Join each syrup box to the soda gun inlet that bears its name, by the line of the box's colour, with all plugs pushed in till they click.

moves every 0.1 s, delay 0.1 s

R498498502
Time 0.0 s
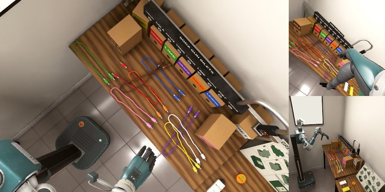C586 R501708200500600500565500576096t515488623i521606624m504606625r487607622l472604602e480706114

R498500502e499501499
R498505502e499505499
R498512501e499512498
R498520501e493510492
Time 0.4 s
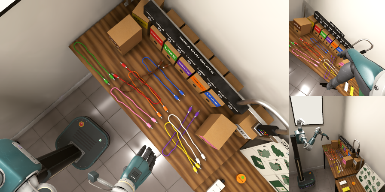C586 R501710200500600500565500576096t515488623i521606624m504606625r487607622l472604602e480707114

R498526501e486503485
R498528501e485502484
R498523501e491509491
R498518502e496515497
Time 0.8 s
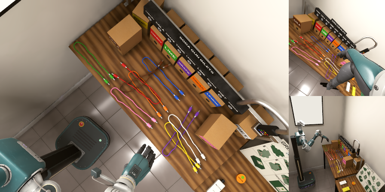C586 R501721200500600500565500576096t515488623i521606624m504606625r487607622l472604602e477710110

R499520502e498519498
R499521502e498520498
R498520501e500523500
R498519501e500522500
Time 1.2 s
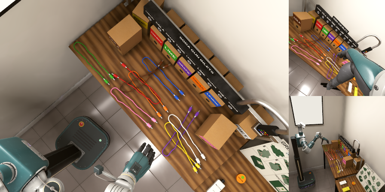C586 R501730200500600500565500576096t515488623i521606624m504606625r487607622l472604602e476720109

R498519501e499520499
R498518501e499518499
R498517501e498516498
R498513501e502520502
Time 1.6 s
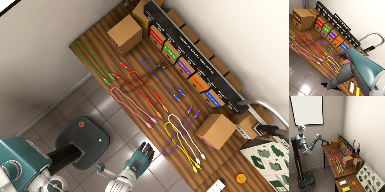C586 R501737200500600500565500576096t515488623i521606624m504606625r487607622l472604602e477727110

R498508501e514536515
hold
hold
hold
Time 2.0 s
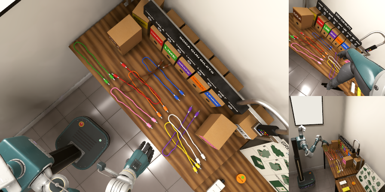C586 R501741201500600500565500576096t515488623i521606624m504606625r487607622l472604602e481739114

hold
hold
hold
Ri499500500m500491500r500498500
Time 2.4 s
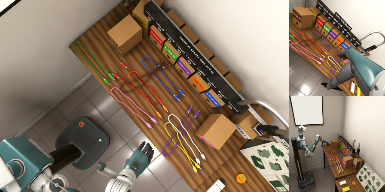C586 R501741200500600500565500576096t515488623i521606624m504606625r487607622l472604602e481739114

Ri497500500m500470494r500475500l501490505
Ri495500500m501447474r501445484l504460505
Ri495500500m502450453r502441459l507438483
Rm502470457r502462446l506448456
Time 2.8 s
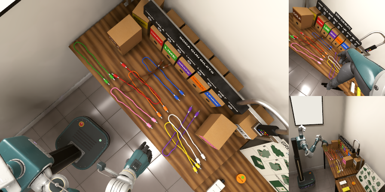C586 R501741200500600500565500576080t515488623i517605624m505561609r488564614l474577610e481739114

Rr501488462l503476456
Rr501499484l500498474
Rm500500498l500501494
Rr500500499l501500498
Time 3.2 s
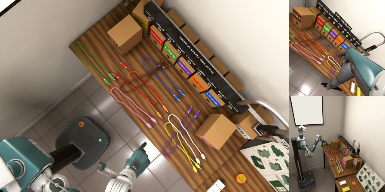C586 R501741200500600500565500576071t515488623i515605624m506543575r490540567l478539562e481739114

Rt500504501i500491502r500500499l501500498e495493494
R498501501t500509502i500485502e486480485
R498502501t500511501i500484501e480469479
R498501501t500513500i500488500e484474485
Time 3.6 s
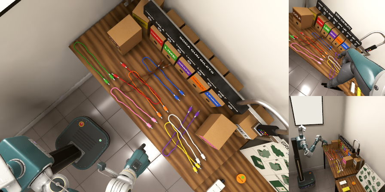C586 R501741200500600500565500576060t515494625i515594626m506544574r490540566l479539560e479736112

Rt500510500i500489500e493489494
Rt500511500i500488500
Rt500512500i500489500
Rt500511500i500488500
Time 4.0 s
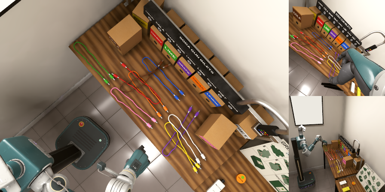C586 R501742200500600500565500576035t515510625i515577626m506544574r490540566l479539560e475730108

Rt500510500i500495500
Rt500509500i500495500
R497497502t500505500i500498500
R496497503t501510498i502485497m500500499r500500499l500500499
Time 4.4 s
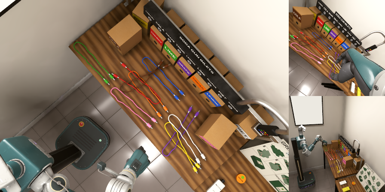C586 R501741200500600500565500576021t515521625i515570626m506544574r490540566l479539560e475730109

Rt500501500i500498500m500500501r500501500
Rt500503499i500498499m500500501r500501500
Rt499500501i498506501r500500501
Ri499503500
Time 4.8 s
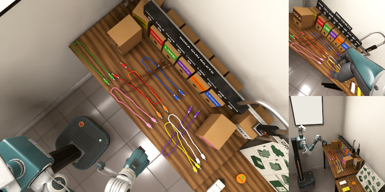C586 R500741201500600500565500576014t516525624i516565625m506544575r490541566l479539559e476730109

Rm500500499 B502499502
B512496510
B526492522
B537488533
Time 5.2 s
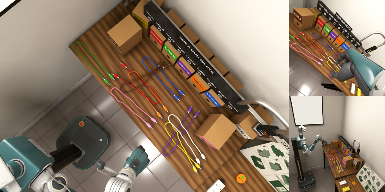C586 R501741203501600500564499577015t515525625i515568625m506544574r490540566l479539559e477730110

B540487536
B534489530
B521494517
hold
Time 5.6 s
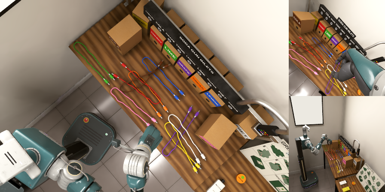C586 R514742225500600500557501582015t515525625i515568625m506544574r490540566l479539559e497730129

hold
hold
hold
hold
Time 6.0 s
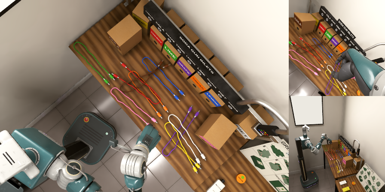C586 R512741224501600500557499582015t515525625i515568625m506544574r490540566l479539559e498730131

hold
R499499502
hold
hold
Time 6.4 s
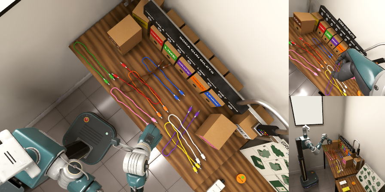C586 R513741225500600500557500583015t515525625i515568625m506544574r490540566l479539559e498730131

hold
hold
R500499502
R503501504501501500500
R507504507502502500500
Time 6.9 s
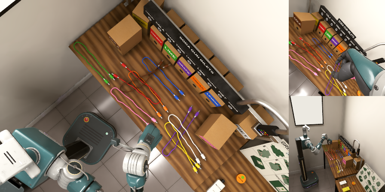C586 R513741225500600500557500582015t515525625i515568625m506544574r490540566l479539559e498730131

R511506510503502500500e504509504
R515509514504502500500e505511504
R519513517505503499500e507513508
R522516520505504499500e506513508
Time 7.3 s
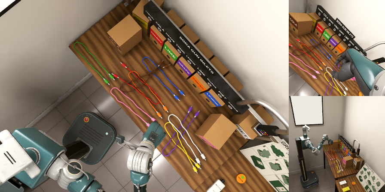C586 R518744228500600504559497581015t515525625i515568625m506544574r490540566l479539559e500734133

R524520523506504498500e506512509
R525524526506503497500e507513510
R526527529505503496500
R525530532505502496500
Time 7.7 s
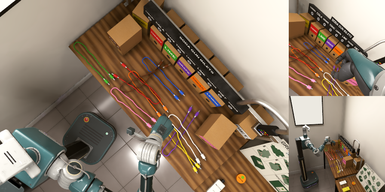C586 R528753237502599511562490578015t515525625i515568625m506544574r490540566l479539559e503741137

R524533536504501494500e509515519
R521535538504499492500e507499515
R517536541503498490500e508500519
R513539543502496489500e509507526
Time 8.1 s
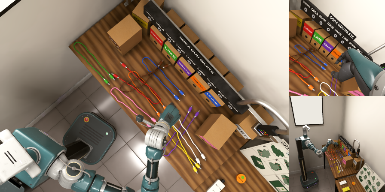C586 R540768253511598517561480576015t515525625i515568625m506544574r490540566l479539559e508749149

R508539545501494488500e509510530
R503537545501492487500e508508531
R497536545500490485500e507507531
R492534545499488484500e506505532
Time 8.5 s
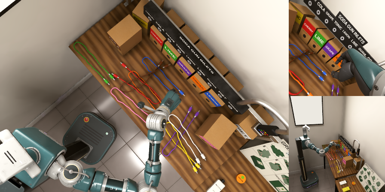C586 R544783271525595519550470581015t515525625i515568625m506544574r490540566l479539559e512752161

R488532544499485483500e505503533
R485530541498484483500e504500531
R483528537497483482500e503498530
R481525534496482482500e502496531
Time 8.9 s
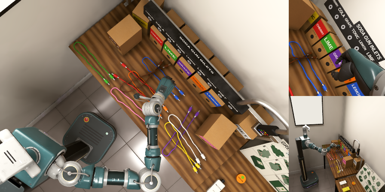C586 R541795287540589523528465589015t515525625i515568625m506544574r490540566l479539559e513753172

R480523530496482483500e501494529
R480522526496482484500e501492527
R482520521495483485500e500491525
R484518517495484486500e499492523
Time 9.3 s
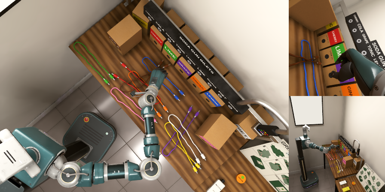C586 R534805300553580529497467594015t515525625i515568625m506544574r490540566l479539559e514751184

R486515513495485488500e499490518
R487515509495486489500e498493517
R491511507495489491500e498495515
R492508505496491493500e498496512
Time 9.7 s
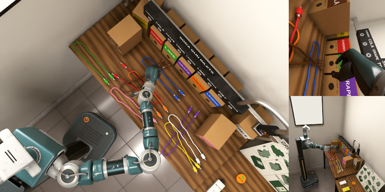C586 R529812306559572536471477593015t515525625i515568625m506544574r490540566l479539559e514747192

R494508503497494495500e499497508
R496503501499496497500e500498504
R498501500
R499498500500499499500
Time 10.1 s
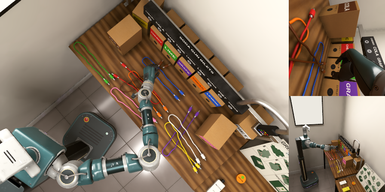C586 R527815308561569539461484591015t515525625i515568625m506544574r490540566l479539559e513745195

hold
hold
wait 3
R498500499
R499500498
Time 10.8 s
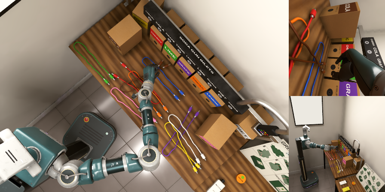C586 R527815308561568539460484590015t515525625i515568625m506544574r490540566l479539559e513745195

hold
hold
R498499500
hold
R503504504
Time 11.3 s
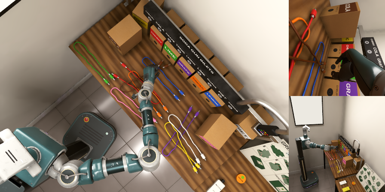C586 R527815308561568539460484590015t515525625i515568625m506544574r490540566l479539559e513745195

R509510509
R517518516
R522522521
R521521520
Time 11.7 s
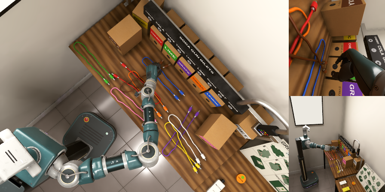C586 R534821313561569539460485590015t515525625i515568625m506544574r490540566l479539559e512751201

R515516515500501500500
R508508507
hold
R499499500
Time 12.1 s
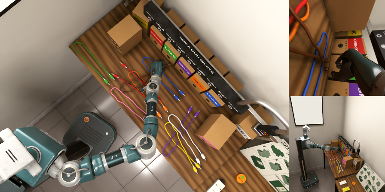C586 R538826317562569538461485591015t515525625i515568625m506544574r490540566l479539559e510755206

R499499500
hold
R499499500
hold
hold
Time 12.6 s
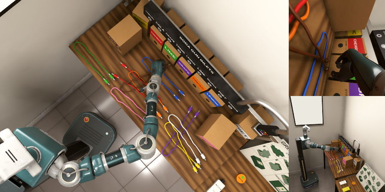C586 R538826318562569538461485591015t515525625i515568625m506544574r490540566l479539559e510756206

R507507500499498502500
R514515501499496504500
R514521501499497504500
R507519500499498502500
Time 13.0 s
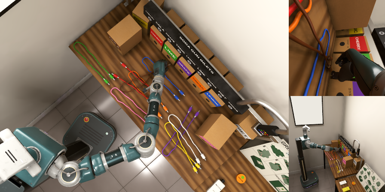C586 R542830318558571540458484590015t515525625i515568625m506544574r490540566l479539559e509757207

R502511500
hold
hold
R499501500t502499500
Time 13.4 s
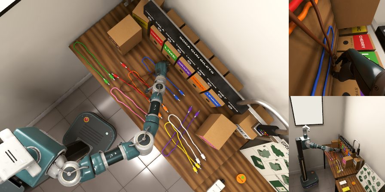C586 R544834318557572539458485589015t513526624i515568625m506544574r490540566l479539559e507761209

hold
Rt503499500
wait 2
Rt502504500i500497500
hold
Rt502505500i500496500
Rt502504500i500496500
